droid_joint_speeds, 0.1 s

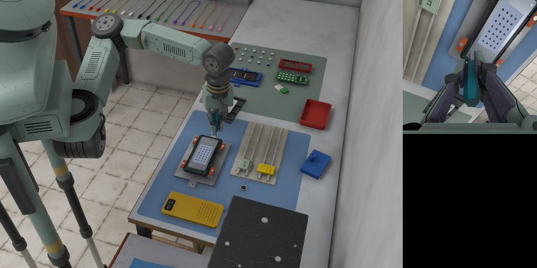R joints -78 106 80 120 70 90 46, 613 103 101, 0 0 -100, -100 0 0, 12. Torso joints 605. Base. Camera 402 -781 926, 13 72 -69, 98 -19 -1

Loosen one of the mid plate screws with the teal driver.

[-0.02, 0.11, 0.06, -0.01, -0.06, -0.11, -1.91, 1.00, 0.000, 0.000, 0.000, 0.00]
